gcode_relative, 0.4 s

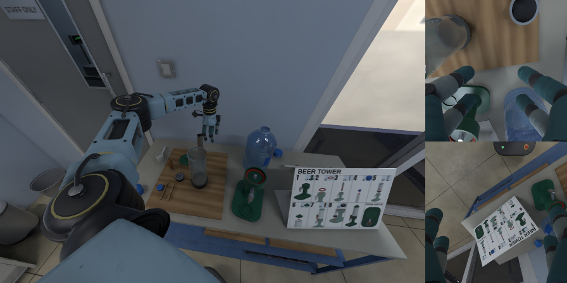R 364 -190 653, 0 0 -100, 0 100 0, 112, tips 19 -66 131, 19 66 131, -19 66 131, -19 -66 131. L 533 435 275, 0 -4 -100, 92 38 -1, 46, tips 19 31 131, 19 -31 131, -19 -33 132, -19 32 132. Base. Head 41 42. Camera 116 56 748, 55 49 -68, 66 -75 0

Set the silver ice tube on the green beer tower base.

T1 G91 G1 X0.1 Y0.4 Z0.0
T2 G91 G1 X-1.6 Y60.6 Z-15.9 A1.6 B0.2 C20.9 S44.0
T2 M100 (thumb) 0.0 1.5 0.5
T2 M100 (index) 0.0 -1.2 0.5
